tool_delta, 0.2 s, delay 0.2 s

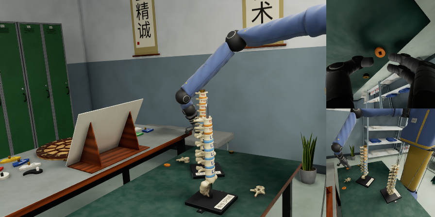R 234 567 1733, 41 91 6, 16 -13 98, 33, tips 0 -28 158, 15 28 160, -15 28 160. Base. Camera 596, -1 18 98, 100 7 0

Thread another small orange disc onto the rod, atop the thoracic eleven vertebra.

R509497517500500500496t500502500i500497500m500497500 B500500500
